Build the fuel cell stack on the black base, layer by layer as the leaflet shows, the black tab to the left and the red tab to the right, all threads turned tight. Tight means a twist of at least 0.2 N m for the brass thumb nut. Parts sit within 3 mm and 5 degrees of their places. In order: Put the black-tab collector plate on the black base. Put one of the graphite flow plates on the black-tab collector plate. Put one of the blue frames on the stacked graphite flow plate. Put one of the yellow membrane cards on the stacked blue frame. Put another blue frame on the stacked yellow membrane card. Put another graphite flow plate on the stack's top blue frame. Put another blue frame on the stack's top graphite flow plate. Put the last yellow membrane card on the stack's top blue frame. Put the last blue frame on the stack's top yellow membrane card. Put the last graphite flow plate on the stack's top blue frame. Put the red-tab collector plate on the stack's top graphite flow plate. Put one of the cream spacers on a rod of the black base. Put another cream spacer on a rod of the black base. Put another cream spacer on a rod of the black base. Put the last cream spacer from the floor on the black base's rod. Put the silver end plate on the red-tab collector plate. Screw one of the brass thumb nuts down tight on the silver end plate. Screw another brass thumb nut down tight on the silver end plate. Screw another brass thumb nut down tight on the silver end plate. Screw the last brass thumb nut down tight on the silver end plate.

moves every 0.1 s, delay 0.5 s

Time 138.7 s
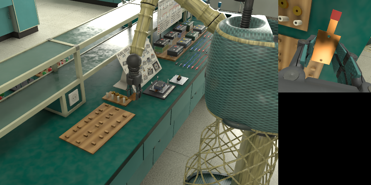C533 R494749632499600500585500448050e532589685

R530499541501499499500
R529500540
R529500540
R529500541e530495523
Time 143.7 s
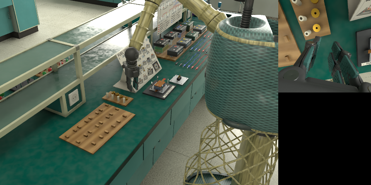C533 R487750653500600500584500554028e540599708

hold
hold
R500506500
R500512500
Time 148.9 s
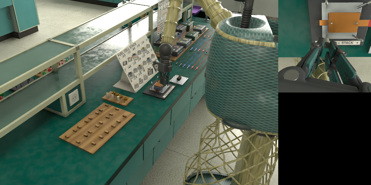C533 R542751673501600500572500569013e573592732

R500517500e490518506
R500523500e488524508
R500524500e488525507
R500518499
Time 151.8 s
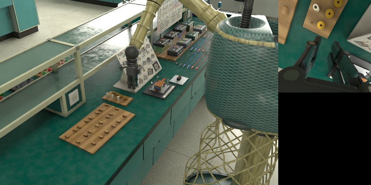C533 R486749658501600500531500595027e545602715

hold
hold
R499506500
R499512501
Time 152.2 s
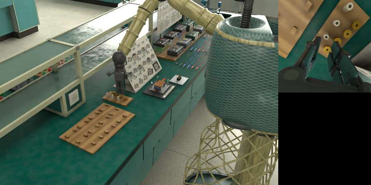C533 R469757653501600499517500599027e533614710

R500514501
R500512500
R500508499
R500503499
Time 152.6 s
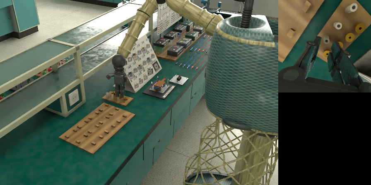C533 R469760653500600499516500599027e532616709

hold
hold
R500500500500499500482
hold
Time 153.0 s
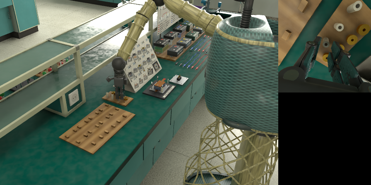C533 R469766654500600499517501599027e530620708

hold
hold
hold
R500500499500500500495
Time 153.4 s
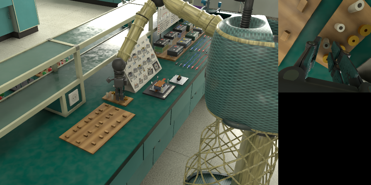C533 R469767653500600499516501599027e530620708

hold
hold
hold
R501488500e504489499
R501474500
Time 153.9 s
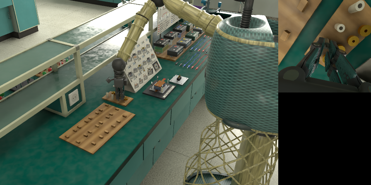C533 R469767653500600499516501599013e530621708

R502460500
R506454502
R519460509
R533473516e530474518
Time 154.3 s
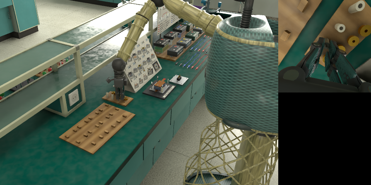C533 R469767653500600499516501599013e529621708

R542486520
R545495522
R547500522
R547501523
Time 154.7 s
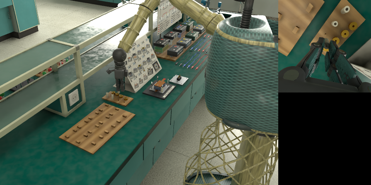C533 R471749654499600499516501599013e536610711

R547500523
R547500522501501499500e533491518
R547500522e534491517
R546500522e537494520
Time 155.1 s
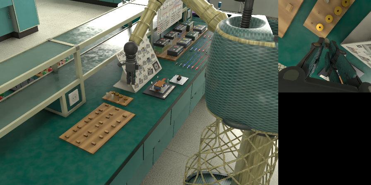C533 R489744664499600499516501599013e550601721

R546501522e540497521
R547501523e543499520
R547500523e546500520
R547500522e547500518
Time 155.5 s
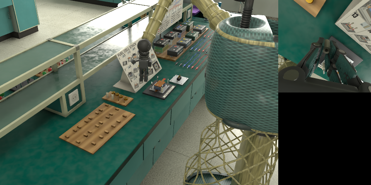C533 R510744674500600499516501599013e566597731

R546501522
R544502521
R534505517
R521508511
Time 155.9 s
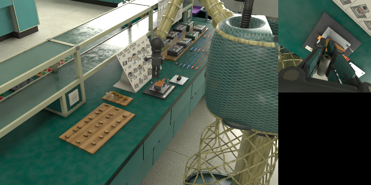C533 R531744684500600499516501599007e585596740

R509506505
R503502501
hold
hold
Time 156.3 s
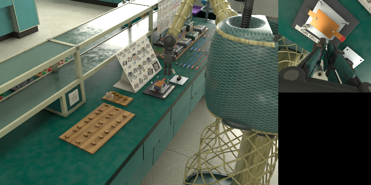C533 R550744693499600499516501599007e607597748

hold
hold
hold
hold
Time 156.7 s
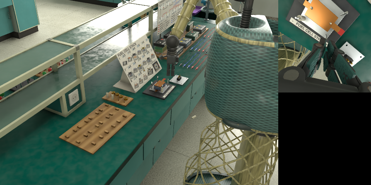C533 R554746695500600500516500599007e612598749

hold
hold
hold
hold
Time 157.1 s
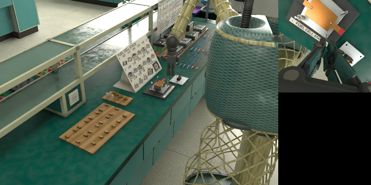C533 R554746695500600500517500599007e611597749

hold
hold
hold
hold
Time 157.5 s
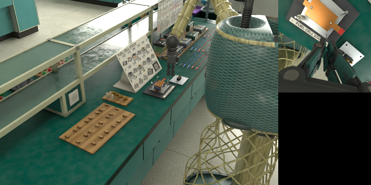C533 R554746695500600500517500599007e611597749

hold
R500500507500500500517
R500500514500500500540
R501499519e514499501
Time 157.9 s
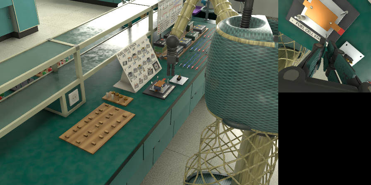C533 R554746695500600500517500599007e611597749

R501499521500500500537
R501500518
R500500514
R500500507
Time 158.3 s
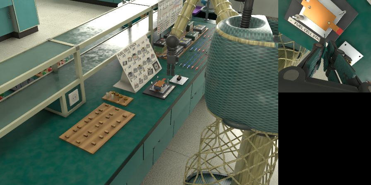C533 R554746697500600500517500599013e612597749

R500500502
hold
R500499499
hold
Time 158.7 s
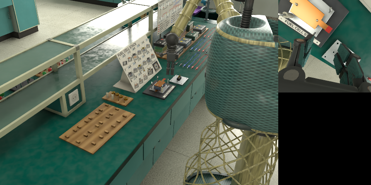C533 R554746706500600499517501599060e618596749

hold
R489500494500503500500
R476500487500507500495
R464501481500511500500
R457501478500514500492
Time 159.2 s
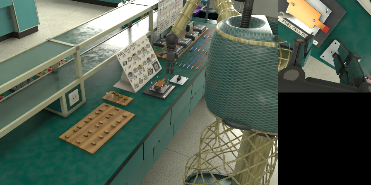C533 R554746707500600500517500599060e619596749

R454500476500514500500
R453500475500514501496
R453500474500515501500
R453500475500515501497
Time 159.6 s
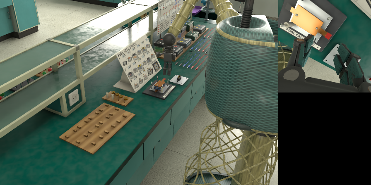C533 R547746703500600500524500597056e613597749

R453500476499515501500
R453500476499515501497
R453500476500515501500
R453500475500514501496
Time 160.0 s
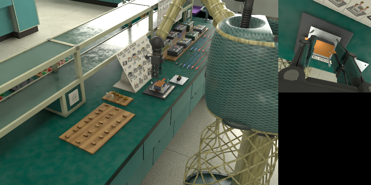C533 R527747693501600500544499590048e591599744

R452499475500514501500
R453499476499515501497
R453500476499515502500
R453501476500515502497
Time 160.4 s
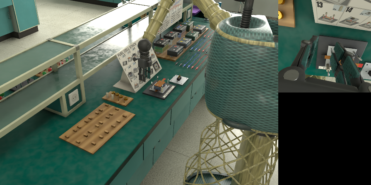C533 R507748682501600500564499577041e570600735

R453503476500515501500e466508469
R454506476500514500500
R456513477500513501497
R463521481500511501500
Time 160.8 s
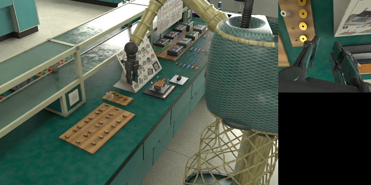C533 R486748671501600500579499561034e553602724

R477524489500507501500
R490523496500503501500
R498513500
hold
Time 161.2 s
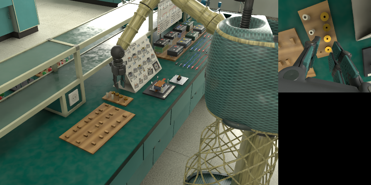C533 R465750660501600500591499542028e538607711

R501500500500500501500
hold
R500501500
R500506501
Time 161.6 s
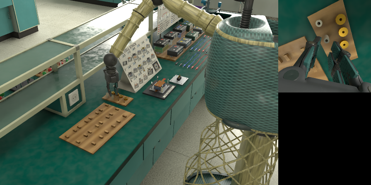C533 R456760656501600500594499533028e527617703

R501512501e495505496
R500514500
R499512500
R500507500
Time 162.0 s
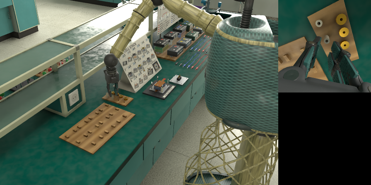C533 R457761656500600500594500534028e527617703

R501503500
hold
hold
R500500499500500500481
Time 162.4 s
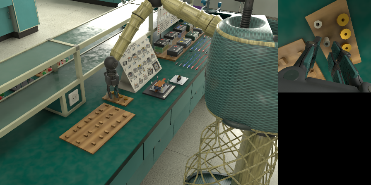C533 R457766656500600500594500534028e525619702

R500500500
hold
hold
hold
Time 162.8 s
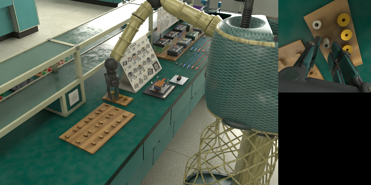C533 R457767656500600500594500534028e525621702

R500500499500500500494
hold
R500499500500500500504
hold
hold
